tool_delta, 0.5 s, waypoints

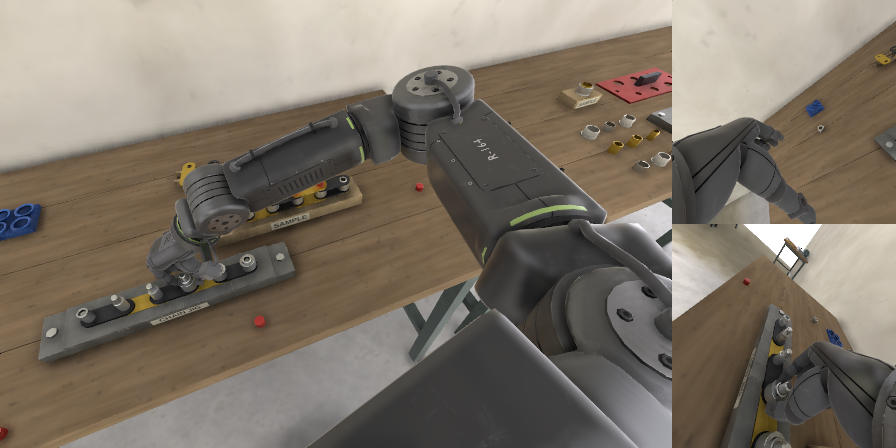R -249 476 260, -1 100 -1, -100 -1 -6, 16, tips 12 18 105, 13 56 106, 5 37 54, -8 36 48, -18 34 44. L -565 218 61, 0 100 0, 54 0 -84, 81, tips 13 10 103, 18 -89 104, 3 -90 105, -11 -90 102, -24 -88 86. Base. Head -33 51. Camera 520, 0 78 62, 100 0 0

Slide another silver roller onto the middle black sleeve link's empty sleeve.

R481478456500500503508t500496500i500509499m500499507r500499505l500499505 L500500500 B500500500
